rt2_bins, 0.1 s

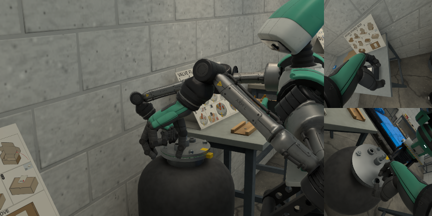R 535 -140 38, -1 1 -100, -96 -28 1, 13, tips 18 27 106, 17 67 108, 7 44 73, -10 41 64, -22 40 58. L 339 399 231, 0 -1 -100, -99 -17 1, 44, tips 15 -17 125, 24 -76 125, 6 -77 125, -10 -40 66, -22 -39 60. Base. Camera 52 1200 567, 33 -91 -26, -94 -34 -3

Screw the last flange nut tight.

0 128 128 128 128 128 167 221 128 128 128 128 128 128 128 128 128 128 128 128 128 128 128 128 128 128 128 128 128 138 128 128 128 128 128 128 128 128 128 128 128 128 128 128 128 128 128 128
